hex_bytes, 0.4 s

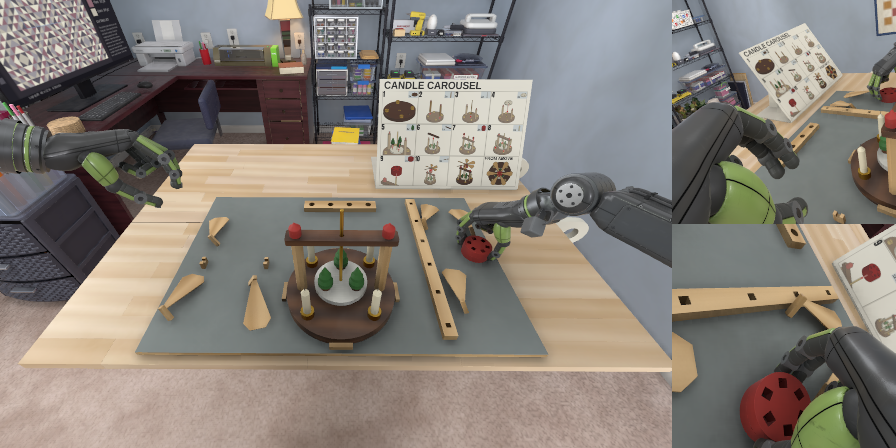R 315 466 443, 1 100 0, -63 1 77, 52, tips 15 14 124, 24 81 125, 6 81 125, -10 40 63, -21 39 57. L -267 260 368, 56 83 -2, -59 38 -71, 23, tips 14 -27 124, 24 -66 125, 6 -66 125, -10 -40 66, -21 -39 60. Base. Head 0 42. Camera 500, 0 67 74, 100 0 0

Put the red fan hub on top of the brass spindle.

8018007B78008008009DA80180E7FE7FE7F28018007F27FF8028057D07FB8087D8800800800800800800C18800800800800800800800800800800800800800800800800800800800800
